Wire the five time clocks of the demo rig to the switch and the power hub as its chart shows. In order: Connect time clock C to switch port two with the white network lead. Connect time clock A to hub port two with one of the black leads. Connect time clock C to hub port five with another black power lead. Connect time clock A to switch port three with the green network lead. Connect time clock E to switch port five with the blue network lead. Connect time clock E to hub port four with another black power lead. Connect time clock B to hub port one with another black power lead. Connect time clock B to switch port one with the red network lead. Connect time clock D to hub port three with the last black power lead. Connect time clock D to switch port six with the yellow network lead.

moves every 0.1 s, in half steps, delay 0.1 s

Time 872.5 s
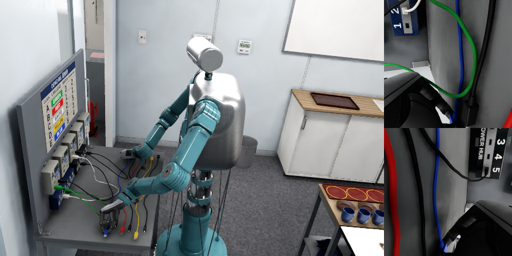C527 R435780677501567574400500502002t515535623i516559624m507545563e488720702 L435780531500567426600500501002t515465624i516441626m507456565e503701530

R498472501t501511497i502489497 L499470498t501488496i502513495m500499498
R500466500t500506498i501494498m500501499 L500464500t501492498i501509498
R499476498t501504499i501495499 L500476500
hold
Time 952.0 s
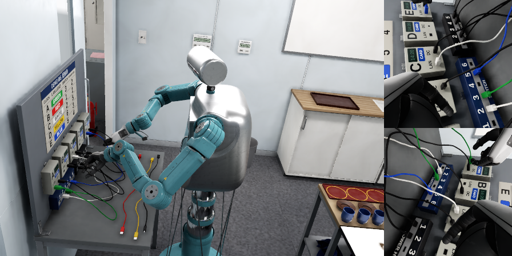C527 R414735638434563541447500415013t515527624i515567626m507544574e479689707 L405734566443569455561500421014t515474624i515433625m507457574e487710510

R530532543499534498500 L546522468498466501500
R532530542499532498500 L548522467498466501500
R533532544499532498500 L552524467498466501500
R536534544500532500500 L553524468500468500500
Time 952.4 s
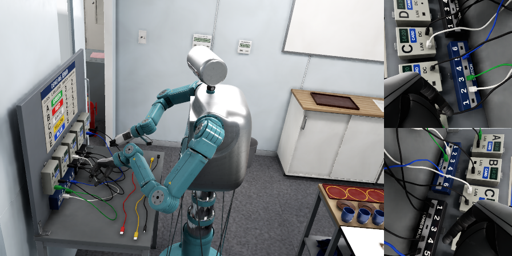C527 R421741647446564555428499430013t515527624i515567626m507544574e482695707 L416738558455568442579500439014t515474624i515433625m507457574e494716511

R537534546499532498500 L555528468500468500500
R539534547499532498500 L554530466497466499500
R539534547499532498500 L555534468497466499500
R540536549499532498500e519518501 L555538468498466501500e531518506
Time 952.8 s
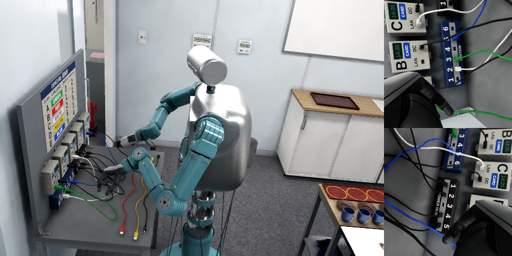C527 R431750659463565566413499451013t515527624i515567626m507544574e489701708 L430745550472568432593500462014t515474624i515433625m507457574e504722513

R540536549499534498500e518516504 L554540466498466501500
R542536548500534500500 L549544464497466499500
R543536549500532500500 L548546467499466498500
R543536549499530498500 L545548466500466500500
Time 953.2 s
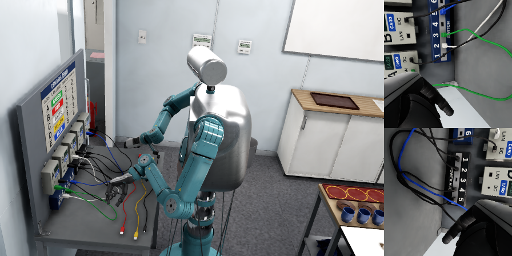C527 R440756668478566572404499471013t515527624i515567626m507544574e492704709 L440753543488567427599500483014t515474624i515433625m507457574e509724513

R539536547497530499500 L542550468498468501500
R531540540500520500500 L532550476498476501500
R522544531500508500500 L524550485500484500500
R516538521 L514544492500492500500
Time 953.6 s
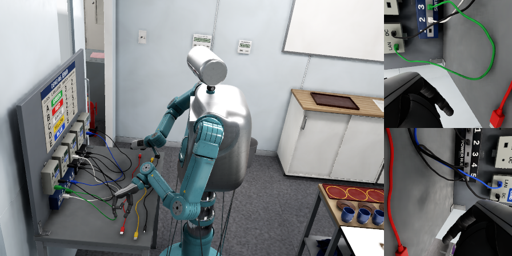C527 R448766679491567574401500489013t515527624i515567626m507544574e499708711 L450765537503567426600501505014t515474624i515433625m507457574e517728516

R512530514 L508536498
R506516511 L504520500
R502506504
hold
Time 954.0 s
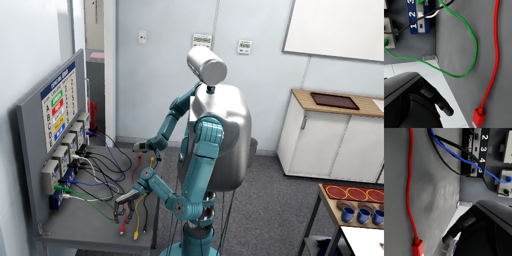C527 R450770681491567574401500488013t515527624i515567626m507544574e501708712 L451770537504567426600501506014t515474624i515433625m507457574e518728517

L499500498
R500504500 L500504500
R501520506500506500500e495504491 L503522501499506498500
R501538511502512499500 L504540503501512497500
R499540507 L503542501
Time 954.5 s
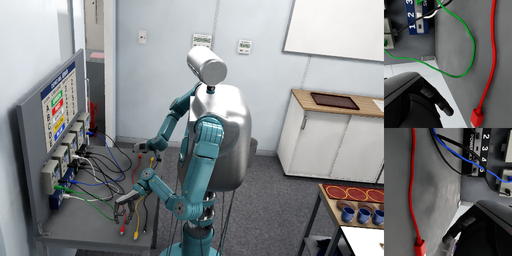C527 R450772681493567574400500490013t515527624i515567626m507544574e501709711 L451772537503567425600500504014t515474624i515433625m507457574e519728517

R500534500 L500534500500504500500
R500524500498500501500 L501524502
R500516500 L501516502e496500500
R500508500 L500508500
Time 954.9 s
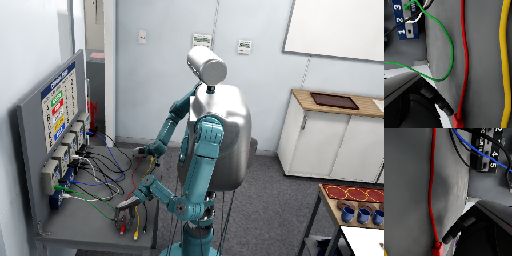C527 R450779682496567574400500494013t515527624i515567626m507544574e501711708 L451779537500567425600499500014t515474624i515433625m507457574e520728517

hold
hold
Rt500502501i500496500 Lt500497500i500502500
Rt500504501i500494500 Lt500495500i500505500
R500502500t500505500i500494500 L500502500
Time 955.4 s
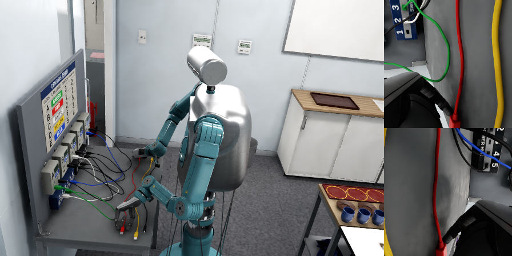C527 R450780682495567574400500494012t515528625i515565626m507544574e501712708 L451780537500567425600499500012t515472624i515434625m507457574e519728517

Rt500506500i500494500 Lt500496500i500505500
Rt501506500i501494500 Lt501496500i501505500
Rt500505500i501493500 Lt500496500i501506500
Rt501504499i501494498 Lt500496500i501507500
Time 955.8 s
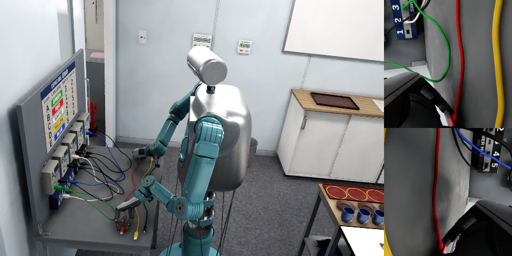C527 R450780682495567574400500494005t515533625i515560626m507544574e501712707 L451780537500567425600500500006t515468624i515438626m507456574e519728517

Rt501510496i502488495m500500498 Lt500499500i500504499
Rt502516494i503483493m500500497 Lt501493498i502509497m500500499
Rt502518494i503482493m500500497 Lt502487495i503515494m500500497
Rm500500497 Lt502483494i503518493
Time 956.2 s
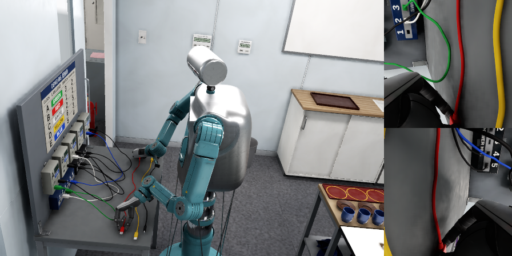C527 R450780682495567574400500494003t515534624i516558626m507544572e501712707 L451780537500567425600500500003t515467625i515440626m507456574e519728517

Rt502517494m500500497 Lm500500497
Rm500500497 Lt501483494i503518493m500500497
Lm500500497
Rm500500497 Lt502483494m500500497
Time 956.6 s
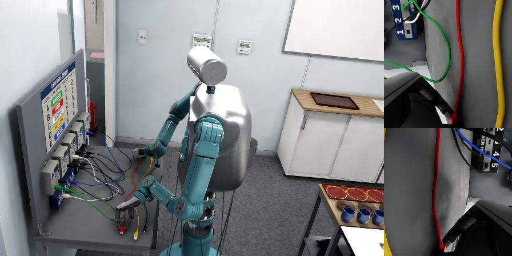C527 R450780682495567574400500494002t515534624i516558626m507544569e501712707 L451780537500567425600500500002t515465624i516441626m507456570e519728517

hold
Rm500500497 Lm500500497
hold
R500500500m500500497 Lm500500497
R500492500 L502494499
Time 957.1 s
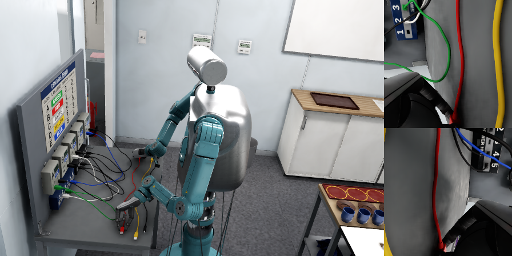C527 R450780682495567574400500494002t515534624i516558626m507544565e501712707 L451780537500567425600500500002t515465624i516441626m507456566e519728517

R500482500t502514495i503484494m500501498 L502484499
R500472500t501509497i502490496 L500470500t502486496i503515495m500499498
R500468500t501508498i502491497 L500466500t502491498i502510497
R500476500i501492498 L500478500t501493498i501509497
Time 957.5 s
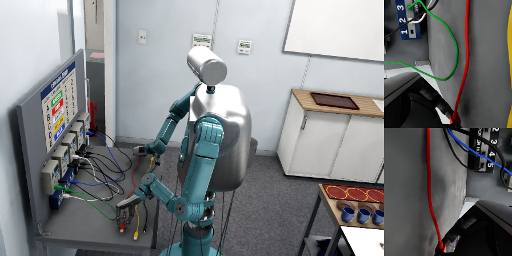C527 R450776682495567574400500494003t515533624i516558625m507545562e501711709 L451776537500567426600500500002t515466624i516441626m507455563e519728516

L500492500
hold
Lt501491498i501508498
R498496501 L496498500500502500500
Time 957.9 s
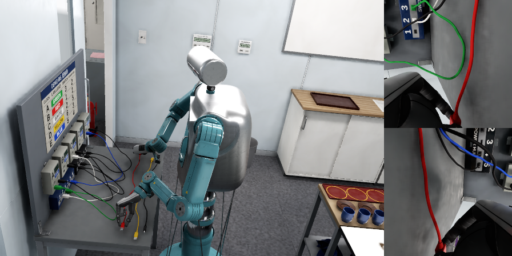C527 R450774682495567574400500494004t515534624i516559626m507545562e501710710 L451774537500567426600499500003t515467624i516441626m507455562e519728516

R496478497 L479486503500510500500
R493458492500498500500 L457474505500522500500
R482446480502488499500e480480509 L441464509500532500500
R470446471504476500500e474476507 L435458510500536500500
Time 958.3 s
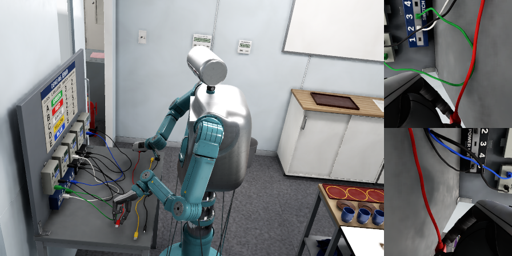C527 R449768681494567574400500492004t515534624i516559626m507545562e500708711 L445770538492567426599499489003t515466625i515441626m507455562e517726514

R463448461504470500500 L435456510500536500500
R461450458503468501500 L438456511500538500500t501491497i502510496
R460450451503466501500 L440458515503538501500t501490497i502512496
R458452448504466503500 L441460514503538501500t501488496i502513496e467464465
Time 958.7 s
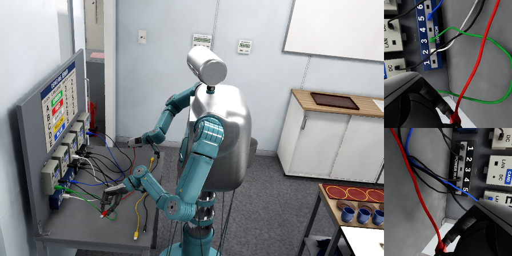C527 R440756673478565573405500470004t515534624i516559626m507545562e495704712 L430761540472566431593499462003t515466625i516441626m507455562e510722508

R456456444504466503500 L446460514500538500500t501486495i502514495
R454460441503466501500 L450460513500538500500t501488496i502513496
R454464436503468501500 L455462513502538499500t501486496i502515495
R453466435504468503500e463482479 L458462514502538499500t502484495i503516494
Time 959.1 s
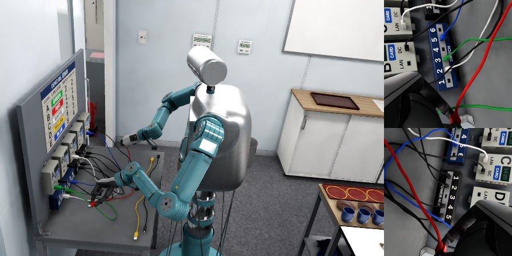C527 R429746658457562566416501445004t515534624i516559626m507545562e488699709 L417751544452567443576499436003t515466624i516441626m507455562e502712499

R454470432504466503500e463480479 L460464515500538500500t502483494i503518493
R454474429502466504500i501490496m500500501e467482477 L464464513500538500500
R456478428502466504500 L468464513502538499500
R458480427502466504500t501511497i502489496 L471462514502536499500
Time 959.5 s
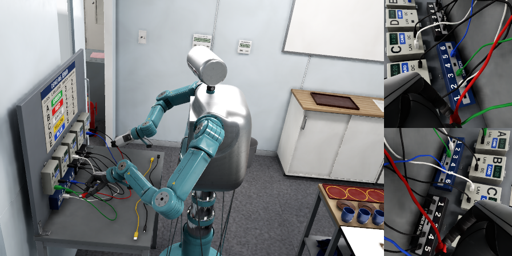C527 R419741645443560556430500428004t515533625i516558626m507545563e482697705 L409744548440567456558499419002t515466624i516442626m507455562e499706495

R460482426501466502500t502513496i502487496 L474462514502536499500
R461482425501466502500t502515495i503486495 L475464516502538499500
R465482423502466504500t502516494i503484494 L477464520500538500500
R468482424500466504500t502518494i503482493e470480471 L477472520500536500500
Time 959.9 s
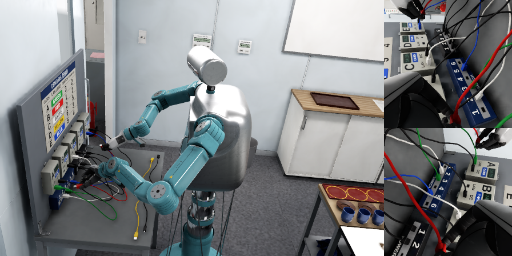C527 R410737628430558541450501414003t515534624i517558626m507545563e476694699 L403736552431567474534499406002t515466624i516442626m507455562e494696490

R470482425500466504500t502517494e470476471 L480516513503522501500
R471482427499466503500 L481566503
R476484427499466503500 L484590500500502500500t502485495i503516494
R479484427500466504500 L484588500500502500500t501486496
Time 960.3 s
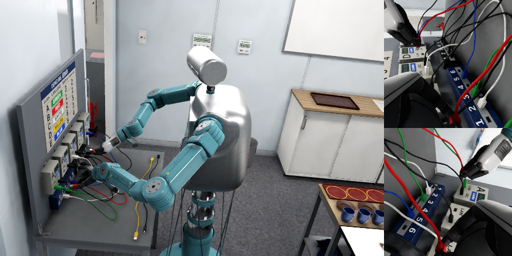C527 R404733611420555523473500404003t515534624i517558626m507545563e469690692 L399743555428567484521500402002t515466624i516442626m507455562e489693491

R480486431500466504500 L484578504500506500500t501484495i503517494
R480486431499466503500 L485570510500512500500t501482494i503519493
R484490433499466503500 L483554514500514500500
R485492435499466503500 L480542513500514500500t501487496i502514495
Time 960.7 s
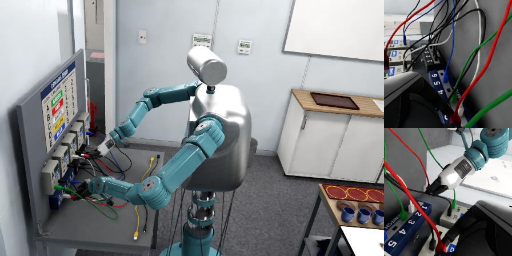C527 R399730595415553502497500400003t515534624i517558626m507545563e465685684 L395759556427567489515500401002t515466624i516442626m507455562e486697497

R487494439500466504500 L478532510500514500500t501489497i502512496
R488494440500468504500 L474526503499514498500t501490497i501511496
R484498450499474503500 L474520498499514498500t501488497i502512496e439448556
R480500463498482501500 L475514496499514498500t501486496i502514495
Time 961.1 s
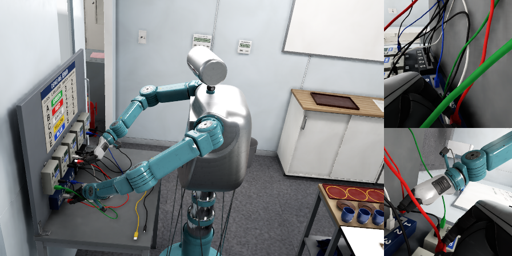C527 R396729581415550482521501402003t515534624i517558626m507545563e461680675 L390766558426567496505500400003t515466625i516442626m507455562e473687505

R487500480t502512497i501487496m500500499 L487510498499510498500t501488497i502512496
R496498493500496500500t502508498i501492497 Lt501491497i501510497
hold
Li502510497
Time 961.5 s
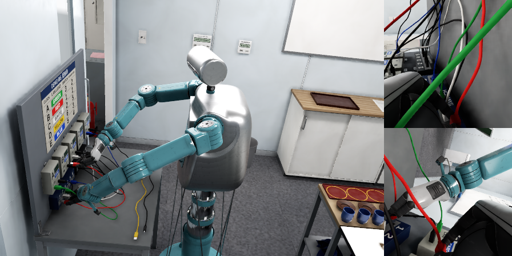C527 R394729577417550476527500404003t516533625i516558626m507545562e459676669 L387767558426567501499500400003t515466625i516441626m507455562e467683513

hold
hold
hold
L501502502
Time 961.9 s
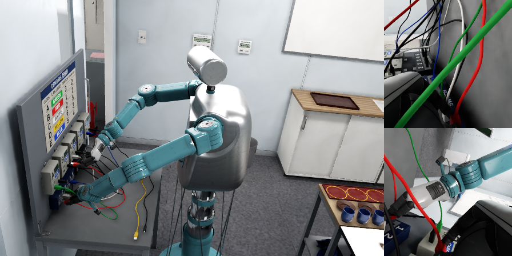C527 R394729577417550476527500404004t516533624i516559626m507545562e459676669 L387767558426567500499500400003t515466624i516441626m507455562e467683513

hold
hold
hold
L499498498504496500500
L496494497509494500500
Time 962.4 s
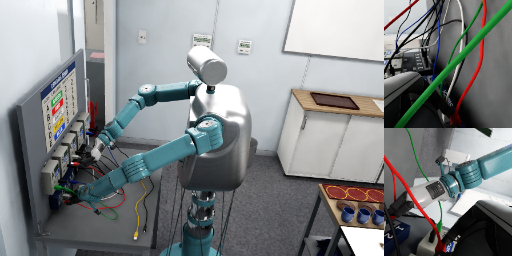C527 R394729577417550477527500404004t516533624i516559626m507545562e459676669 L387767558426567500499500400003t515466624i516441626m507455562e467683513

L494496497509496500500
L493498499
L494500501
L493498499500502500500
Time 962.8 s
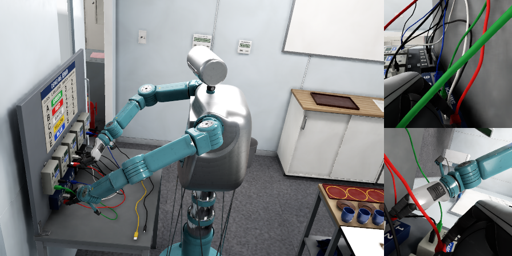C527 R394729577417550477527500404004t516533624i516559626m507545562e459676669 L386767558426567502502505400003t515466624i516441626m507455562e468684513

L492498498500504500500
L494500497498504501500
hold
L497500499500500500500
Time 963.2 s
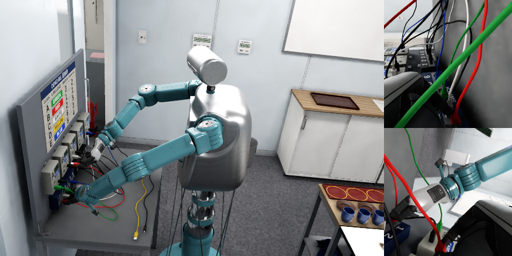C527 R394729577417550477527500404004t516533624i516559626m507545562e459676669 L385767558426567503500504400003t515466624i516441626m507455562e466684515

Lt501489497i501512496
Lt502487496i502514495
L497500499t502482494i503518493m500500501
L493500499497504499500t503472489i505528487m500500502
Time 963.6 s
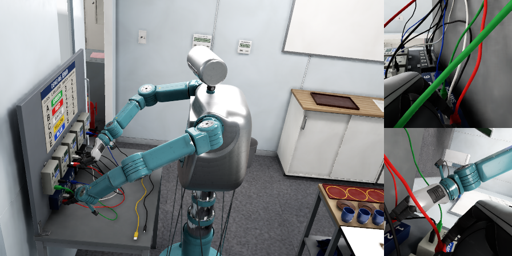C527 R394729577417550477527500404004t516533624i516559626m507545562e459676669 L385767558426567503500505400003t515466624i516442626m507455562e466684515

L490500499494508501500t506460479i508539476
L486500499494506501500m499500500e494504515
L483500498497504499500i508539476e497510515
L484500495m500500499
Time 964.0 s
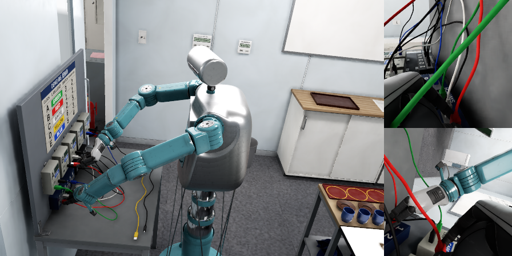C527 R394729577417550477527500404004t516533624i516559626m507545562e459676669 L384767558426567504496502400001t515465624i516442626m507455564e465683517

L483496493498500501500t505461479
L483496493
R497502499 L482496496
L483498498e499512507
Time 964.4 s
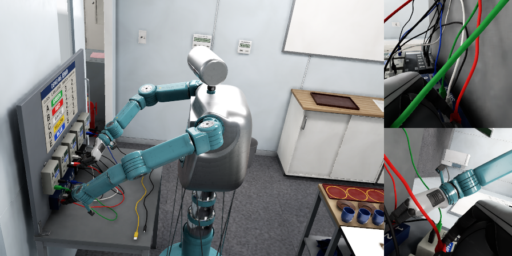C527 R394728577417550477527500404004t516533624i516559626m507545562e459676670 L383767557427568505494501400001t516465624i516442626m507455563e465684519

L481500499
L485502497
L485502494
L485500494
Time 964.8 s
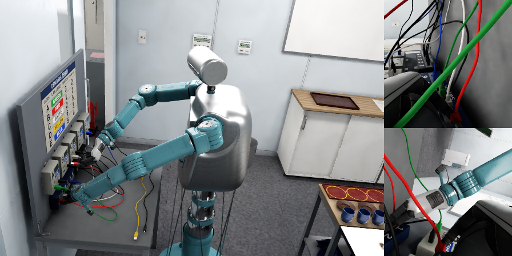C527 R394728577417550477527500404004t516533624i516559626m507545562e459676669 L382767558427568505494501400001t517465624i516442626m507455563e465686520

hold
L491500496501496502500
L496500497503494501500
L497500499503492501500
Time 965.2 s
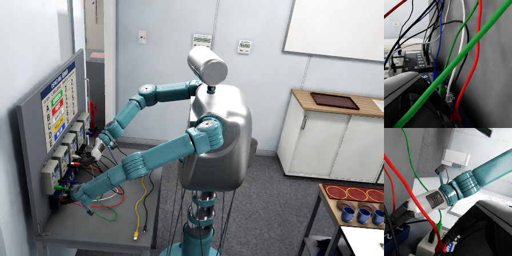C527 R394728577417550477527500404004t516533624i516559626m507545562e459676669 L382767558426568505495502400001t517464624i516442626m507455563e465686519

L497498499503490501500
L497498499
hold
hold
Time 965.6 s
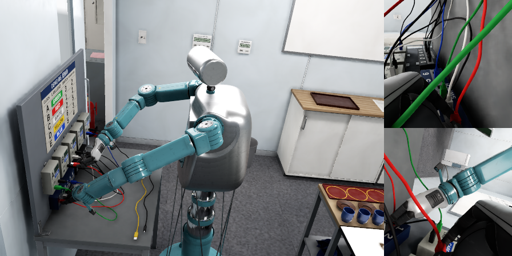C527 R394729577417550477527500404004t516533624i516559626m507545562e459676669 L382767558426568502500503400001t516465624i516442626m507455563e466686517

L494500497498506501500t506457475i510543472
L493500495496512500500t506456474i510544471
L490498494494510501500
L486498496496506500500
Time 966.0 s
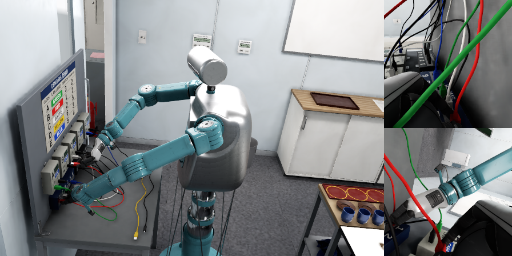C527 R394729577417550477527500404004t516533624i516559626m507545562e459676669 L382767558426568505495502400001t516464624i516442626m507455563e466686519

L485498494e500510512
L483498493
L483498493
L483496493
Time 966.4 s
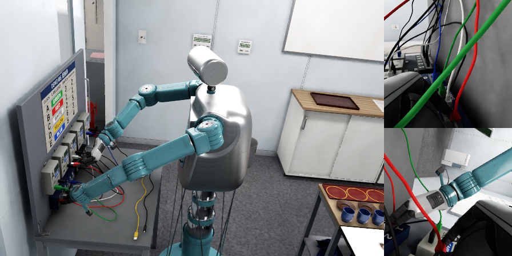C527 R394728577417550477527500404004t516533624i516559626m507545562e459676669 L382767557427568507492501400000t517463624i516441626m507455563e466687520

L483498498
hold
L483500498
L484502495
hold
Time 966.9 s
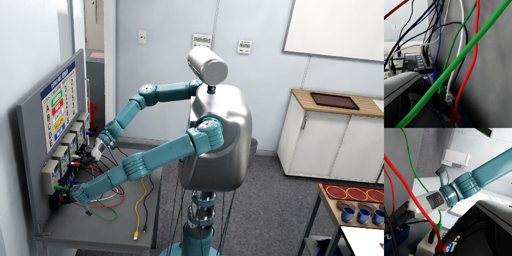C527 R394728577417550477527500404004t516533624i516559626m507545562e459676669 L382767557427568506492501400000t518463624i516441626m507455563e466687521

L484500495
L486500496501494502500
L488500500501492502500
L489500501503490501500
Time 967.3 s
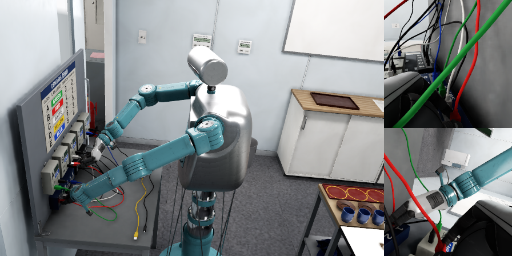C527 R394728577417550477527500404004t516533624i516559626m507545562e459676669 L382767557427568506493501400000t517463624i516441626m507455563e466687520

L491498500503490501500
hold
L491498500501496502500
hold
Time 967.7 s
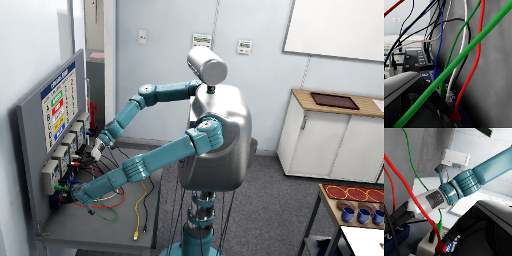C527 R394729577417550477527500404004t516533624i516559626m507545562e459676669 L382767558427568503498502400000t517463624i516441626m507455563e466687518

hold
L490500499498506501500
L491500496494512501500
L489498497494510501500
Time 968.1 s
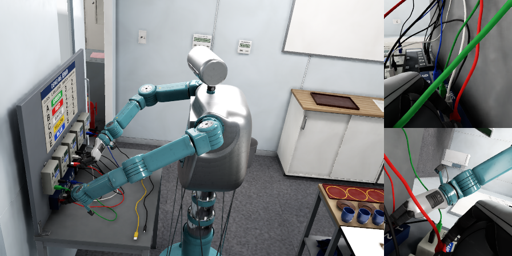C527 R394728577417550477527500404004t516533624i516559626m507545562e459676669 L382767558427568505495502400000t517463624i516441626m507455563e466687518

L486498496
L484498495498502501500
L483498493
L480498493
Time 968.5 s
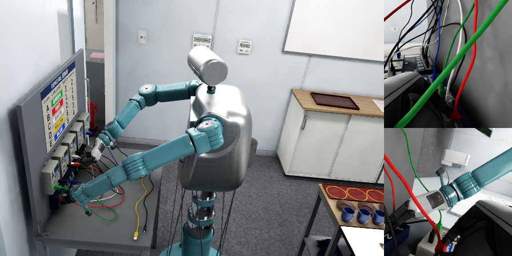C527 R394728577417550477527500404004t516533624i516559626m507545562e459676669 L382767557427568507490500401000t518463624i516440626m507455563e466687520

L479496495
L480498497
L479500500
L481502499
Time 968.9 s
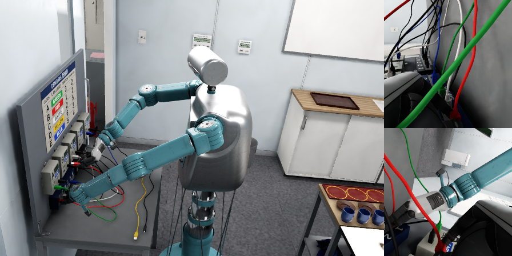C527 R394728577417550477527500404004t516533624i516559626m507545562e459676669 L382767557427568507490500401000t518462623i516440626m507455563e465687521

L482502496
hold
L482500496
Rt500509497i500492498m499500501 L483500498501494502500
L487500500503490501500
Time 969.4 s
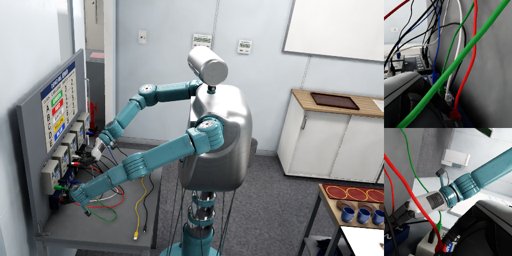C527 R394728577417550477527500404004t516533624i516559626m507545562e459676669 L381767557427568507490500401000t518462623i516440626m507455563e465687522

L488500502503490501500
L489498501503490501500
L489498501
L488500502501496502500
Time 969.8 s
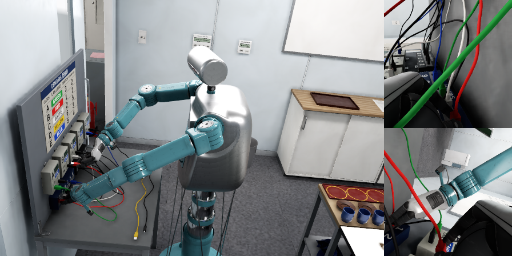C527 R394729577417550477527500404003t515534624i515560626m506545563e459676669 L382767557427568504496502400000t518462623i516440626m507455563e466687519

hold
hold
hold
L493498499t504460476i510545472
L496498500t502471486i507534482m500500502
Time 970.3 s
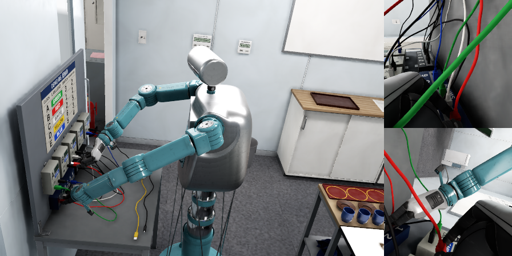C527 R394728577417550477527500404003t515534624i515560626m506545563e459676669 L382767557427568504496502400000t518462623i516440626m507455563e466687518

L496498500t499494497i502511495m500501504
Lt498509501i500495499m499501509
L497496499t497510501i499492500m499501506
R500500500500502500500 L504492500t497510501i499492500m500500504
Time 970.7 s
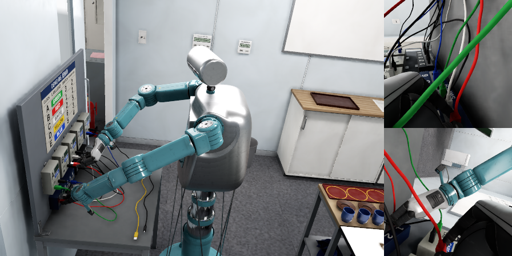C527 R394729577417550477527500404003t515534624i515560626m506545563e459676670 L382767558426568504496502400003t517466624i516439625m507456568e466687518

R499500498501506497500 L522484499t499505500i499496500m500500505
R496498497501510493500t500507498i501490497 L537470500t500501500m500500503
R495500496501512490500 L553450501501502502500i500501500m500500502
R497504495503514489500 L562434505502506504500
